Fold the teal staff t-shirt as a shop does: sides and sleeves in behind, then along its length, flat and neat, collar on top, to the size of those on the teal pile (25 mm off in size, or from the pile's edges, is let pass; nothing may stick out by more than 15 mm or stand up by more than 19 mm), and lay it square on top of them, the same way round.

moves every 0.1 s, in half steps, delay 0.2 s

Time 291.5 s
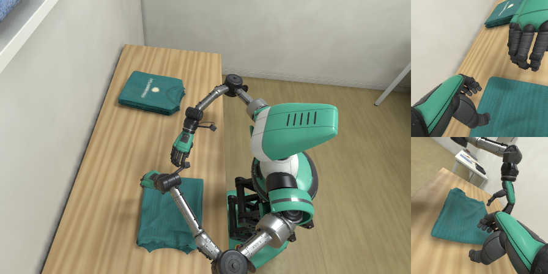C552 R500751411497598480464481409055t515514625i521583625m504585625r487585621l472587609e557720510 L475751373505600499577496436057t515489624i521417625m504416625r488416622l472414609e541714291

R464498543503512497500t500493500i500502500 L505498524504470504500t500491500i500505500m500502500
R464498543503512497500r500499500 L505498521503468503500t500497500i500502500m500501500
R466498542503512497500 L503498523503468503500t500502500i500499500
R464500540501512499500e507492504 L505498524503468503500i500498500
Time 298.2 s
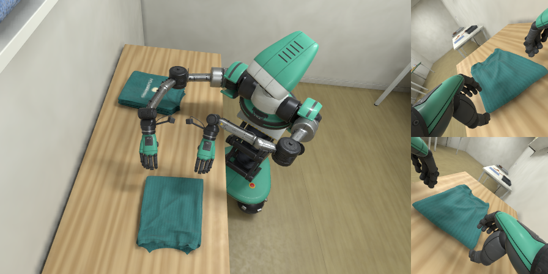C552 R469750405509599490508490401054t515512624i521581625m504582625r487582621l472584609e486718513 L518751404490599491512510599054t515488624i521419625m504418625r488418622l472416609e604707399

R500508492 L500508492
R498518482500498500500 L498520484500498500500
R498530473 L498534476
R498538470500498500500 L498544473500498500500
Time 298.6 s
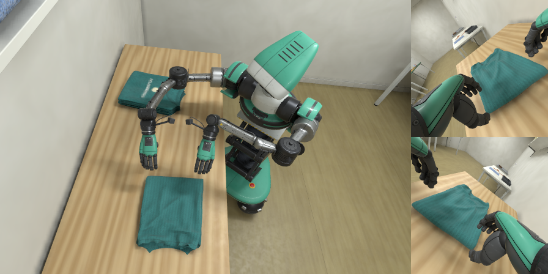C552 R469751405509599490508490401054t515512624i521581625m504582625r487582621l472584609e486718513 L518752403490599491512510599054t515488624i521419625m504418625r488418622l472416609e604707399

R498546473500498500500 L498550476499498501500
R500548480500498500500 L500552480499498501500
R500550486 L500554486
R500550492 L501552490e501518499
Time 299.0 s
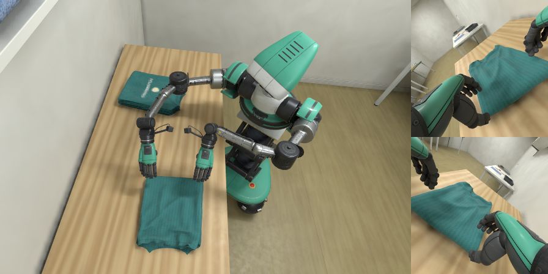C552 R468760399510599491510490401054t515512624i521581625m504582625r487582621l472584609e487721506 L517761398490599491511511599054t515488624i521419625m504418625r488418622l472416609e605712398

R500544494 L500544494
R501532499 L500532497
R500516500 L501518501
hold
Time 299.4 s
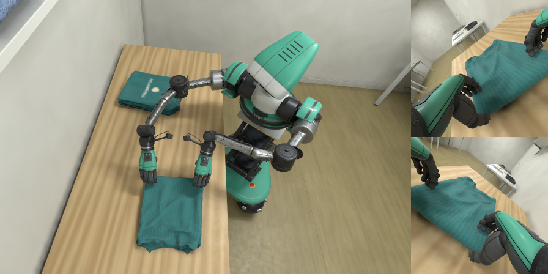C552 R468770397510599491510490401054t515512624i521581625m504582625r487582621l472584609e488725504 L517771396490599490511511599054t515488624i521419625m504418625r488418622l472416609e605716398

hold
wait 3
L500500497
hold
hold
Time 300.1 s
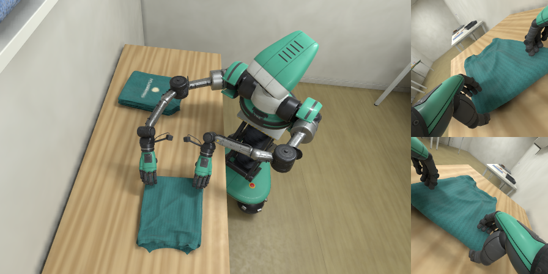C552 R468771397510599491510490401054t515512624i521581625m504582625r487582621l472584609e488726504 L517772396490599490511511599054t515488624i521419625m504418625r488418622l472416609e605717398

hold
R501504499 L499502501
R500508497 L499506501
R498514496 L497512503
R497516494 L496518502
